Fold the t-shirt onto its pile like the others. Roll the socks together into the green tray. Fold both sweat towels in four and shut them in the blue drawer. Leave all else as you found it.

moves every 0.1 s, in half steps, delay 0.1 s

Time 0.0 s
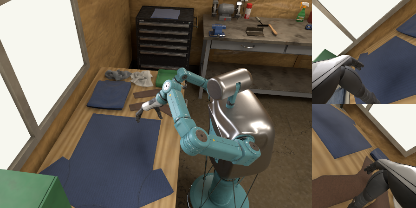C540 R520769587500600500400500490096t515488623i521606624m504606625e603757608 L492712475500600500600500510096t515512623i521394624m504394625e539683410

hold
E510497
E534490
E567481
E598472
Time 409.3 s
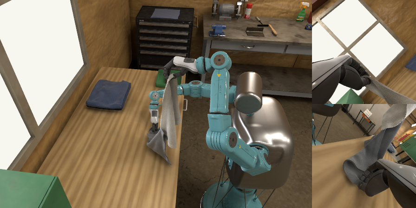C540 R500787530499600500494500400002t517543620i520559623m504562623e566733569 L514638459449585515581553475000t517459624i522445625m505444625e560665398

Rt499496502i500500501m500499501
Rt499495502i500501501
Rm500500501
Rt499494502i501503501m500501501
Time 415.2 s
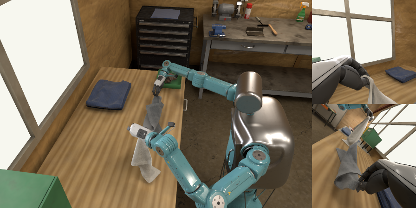C540 R502763592483595476447470421000t516542623i521555625m504557625e573722580 L479693435486570570592536483000t517460624i522445625m506444624e552717364

hold
hold
hold
hold
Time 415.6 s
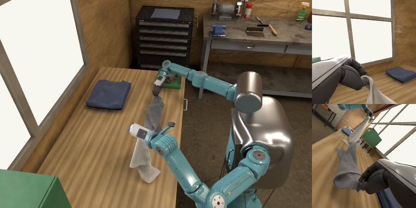C540 R502764592483595476447470421000t516542623i521555625m504557625e573722580 L479693435486570570592536483000t517460624i522445625m506444624e552717364

hold
hold
hold
hold
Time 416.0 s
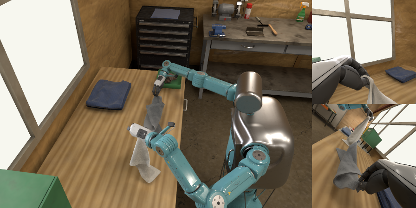C540 R502764592483595476447470421000t516542623i521555625m504557625e573722580 L479693435486570570592536483000t517460624i522445625m506444624e552717364

hold
hold
hold
hold
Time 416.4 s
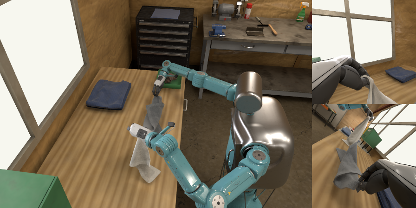C540 R502764592483595476447470421000t516542623i521555625m504557625e573722580 L479693435486570570592536483000t517460624i522445625m506444624e552717364

hold
hold
hold
hold
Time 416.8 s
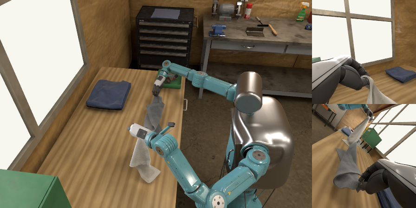C540 R502764592483595476447470421000t516542623i521555625m504557625e573722580 L479693435486570570592536483000t517460624i522445625m506444624e552717364

hold
hold
hold
hold
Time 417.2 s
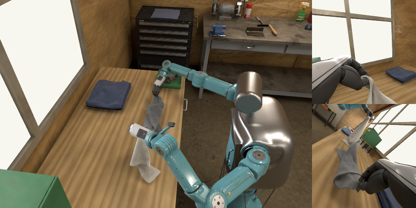C540 R502764592483595476447470421000t516542623i521555625m504557625e573722580 L479693435486570570592536483000t517460624i522445625m506444624e552717364

hold
hold
hold
hold
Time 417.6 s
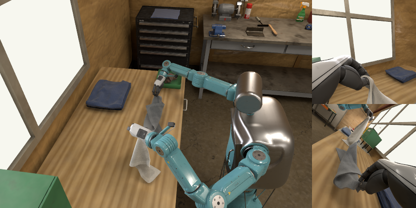C540 R502764592483595476447470421000t516542623i521555625m504557625e573722580 L479693435486570570592536483000t517460624i522445625m506444624e552717364

hold
hold
hold
hold
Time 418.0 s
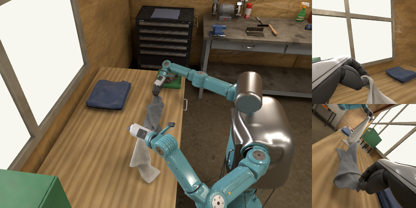C540 R502764592483595476447470421000t516542623i521555625m504557625e573722580 L479693435486570570592536483000t517460624i522445625m506444624e552717364

hold
hold
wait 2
L499498498
L499496492
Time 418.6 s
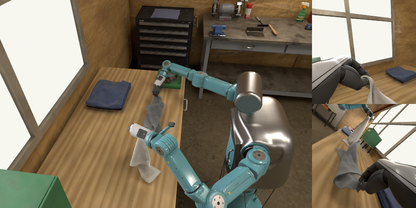C540 R502764592483595476447470421000t516542623i521555625m504557625e573722580 L479693435486570570592536483000t517460624i522445625m506444624e552717364

R500500500 L499494490
L498494488
L499494490
L501496489
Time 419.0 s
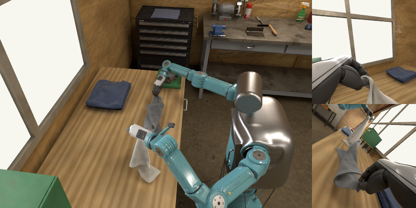C540 R502764592483595476447470421000t516542623i521555625m504557625e572722579 L479692433486570570592536483000t517460624i522445625m506444624e552717364

L500496487
L498496488
L498494488
L499494490
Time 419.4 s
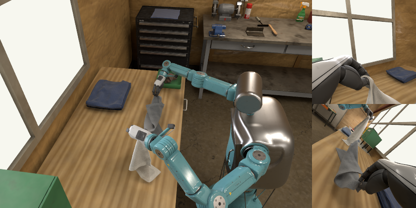C540 R502764592483595476447470421000t516542623i521555625m504557625e572722579 L479691431486570570592536483000t517460624i522445625m506444624e553716364

L499494490
L499496490
L498496488
L498494488
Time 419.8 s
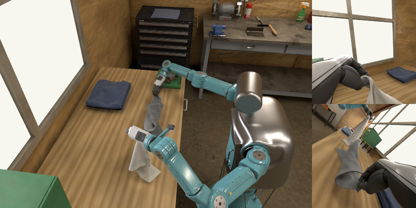C540 R502764592483595476447470421000t516542623i521555625m504557625e572722579 L478690429486570570592536483000t517460624i522445625m506444624e553716363

L498494488
L499494490
L499494490
L499494490
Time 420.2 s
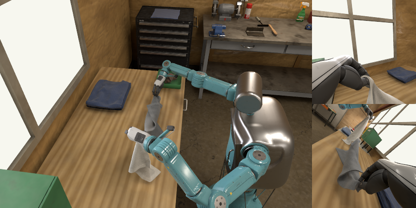C540 R502764592483595476447470421000t516542623i521555625m504557625e572722579 L478689426486570570592536483000t517460624i522445625m506444624e553715363

L498494488
L498494488
L501496489
L501496489
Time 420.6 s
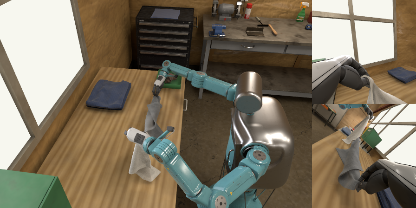C540 R502764592483595476447470421000t516542623i521555625m504557625e572722579 L478688424486570570592536483000t517460624i522445625m506444624e553715363

L499496490
L498494488
L499494490
L499494490
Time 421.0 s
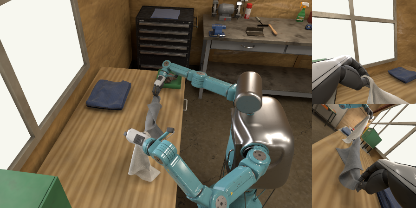C540 R502764592483595476447470421000t516542623i521555625m504557625e572722579 L477687422486570570592536483000t517460624i522445625m506444624e553714363

L499494490
L498494488
L498494488
L498494488
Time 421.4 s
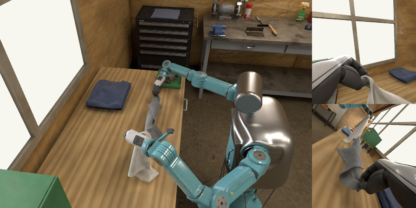C540 R502764592483595476447470421000t516542623i521555625m504557625e572721579 L477686419486570570592536483000t517460624i522445625m506444624e553714363

L499496490
L499496490
L498494488
L498494488
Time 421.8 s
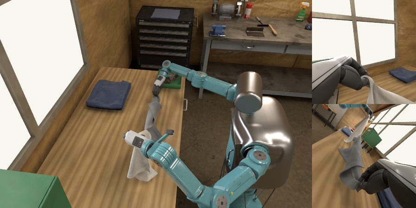C540 R502764592483595476447470421000t516542623i521555625m504557625e572722579 L477685417486570570592536483000t517460624i522445625m506444624e553713363

L499494490
L501494489
L501494489
L498494488
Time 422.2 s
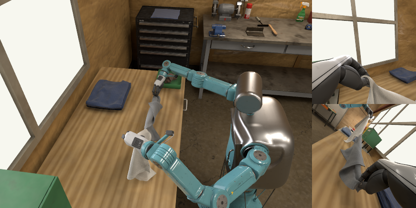C540 R502764592483595476447470421000t516542623i521555625m504557625e572721578 L477684415486570570592536483000t517460624i522445625m506444624e553712363

L498496488
L498496488
L498494488
L499494490
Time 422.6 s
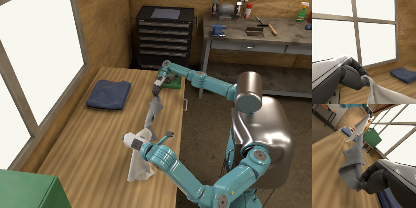C540 R502764592483595476447470421000t516542623i521555625m504557625e572722578 L476683413486570570592536483000t517460624i522445625m506444624e553711363

L499496490
L498494488
L498494488
L499494490
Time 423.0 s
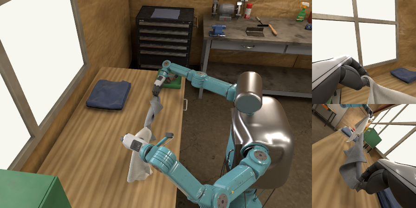C540 R502764592483595476447470421000t516542623i521555625m504557625e572721578 L476682410486570570592536483000t517460624i522445625m506444624e553710363

L499494490
L500494487
L500494487
L498494488
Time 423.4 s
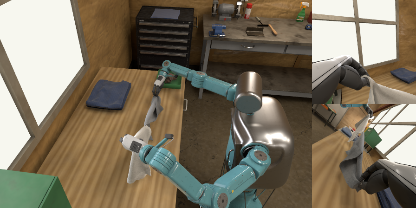C540 R502764592483595476447470421000t516542623i521555625m504557625e572721578 L476681408486570570592536483000t517460624i522445625m506444624e553709364

L499494490
L499494490
L498494488
L498494488
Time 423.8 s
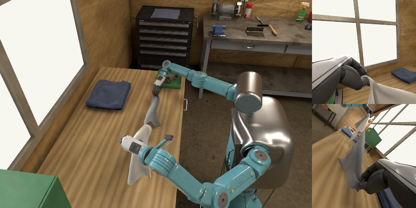C540 R502764592483595476447470421000t516542623i521555625m504557625e572721578 L475680406486570570592536483000t517460624i522445625m506444624e553708364

L500494487
L500494487
L498494488
L498494488
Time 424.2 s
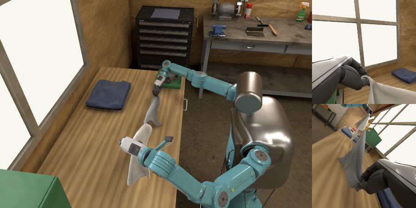C540 R502764592483595476447470421000t515542623i521555625m504557625e572721578 L475679404486570570592536483000t517460624i522445625m506444624e553707364

L498494488
L500494487
hold
hold
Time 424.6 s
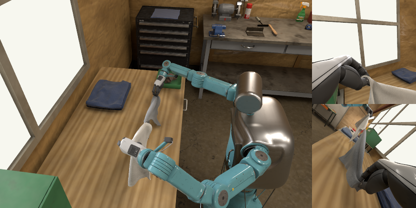C540 R502764592483595475447470421000t515542623i521555625m504557625e572721578 L475678402486570570592536483000t517460624i522445625m506444624e553705365

L499498498
hold
hold
hold
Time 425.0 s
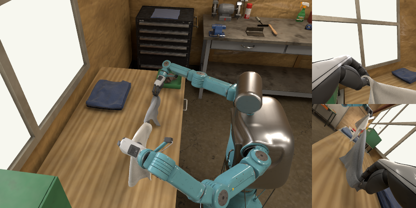C540 R502764592483595475447470421000t515542623i521555625m504557625e572721578 L474678401486570570592536483000t517460624i522445625m506444624e553705365

hold
hold
hold
hold
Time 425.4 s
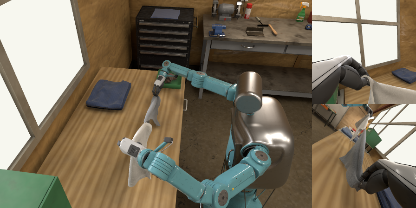C540 R502763592483595475447470421000t515542623i521555625m504557625e572721578 L474678401486570570592536483000t517460624i522445625m506444624e553705365

hold
hold
hold
hold
hold
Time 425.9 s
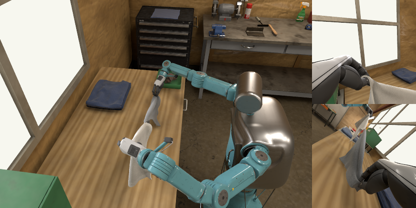C540 R502763592483595475447470421000t515542623i521555625m504557625e572721578 L474678401486570570592536483000t517460624i522445625m506444624e553705365

hold
R501500502500500500500
hold
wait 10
L502498493
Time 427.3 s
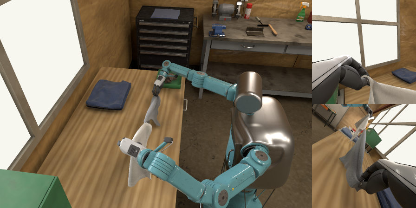C540 R502763592483595475447470421000t515542623i521555625m504557625e572722579 L474678401486570570592536483000t517460624i522445625m506444624e553705365

L502498489
L504498486
L504500486
L504500486
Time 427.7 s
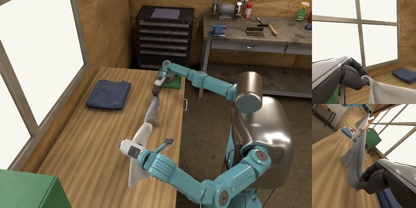C540 R502763592483595475447470421000t515542623i521555625m504557625e573722579 L475678400486570571592536483000t517460624i522445625m506445624e553705365

L504500486
L504498486
L504498486
L504498486
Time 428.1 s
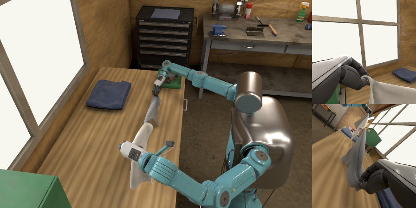C540 R502763592483595475447470421000t515542623i521555625m504557625e573722580 L476678397486570571592536483000t517460624i522446625m506445624e554705364

L504498486
L504498486
L503498484
L503498484
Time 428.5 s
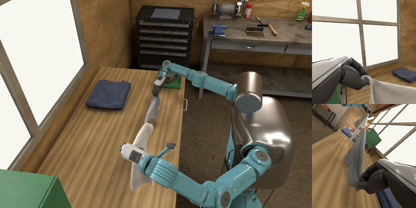C540 R502763592483595475447470421000t515542623i522556625m504557625e573722580 L476678395486570571592536483000t517460624i522446625m505446624e554705363

L504498486
L504498486
L503498484
L503498484
